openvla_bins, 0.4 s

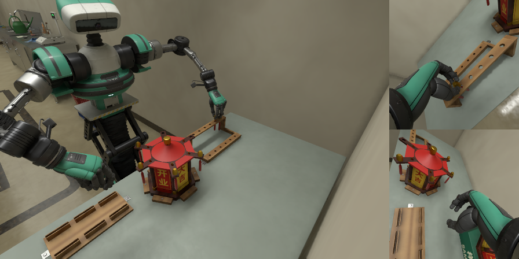R -276 158 584, 1 82 57, 97 -14 18, 28, tips 15 25 124, 24 68 125, 6 68 125, -10 40 66, -21 40 60. L 114 -76 1130, 1 84 55, -54 -46 71, 11, tips 15 -35 124, 24 -61 125, 6 -61 125, -9 -41 58, -21 -41 53. Base. Camera 689, -1 -83 -55

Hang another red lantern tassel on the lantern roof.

128 128 128 128 128 128 75 128 128 128 128 128 128 128 128 128 128 128 128 128 128 128 128 96 105 128 128 128 0 128 128 128 128 128 128 128 128 128 127 126 126 128 127 127 128 128 128
